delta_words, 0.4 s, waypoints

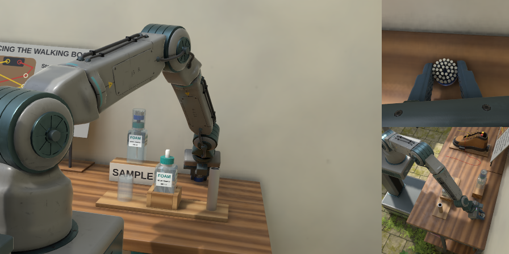R 57 379 1269, -2 74 67, 100 -1 4, 31. Base. Camera 396, 1 17 99, 100 -8 0

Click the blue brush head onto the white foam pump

R left 2 up 32 near 5 cw 3 close 31 B500500500
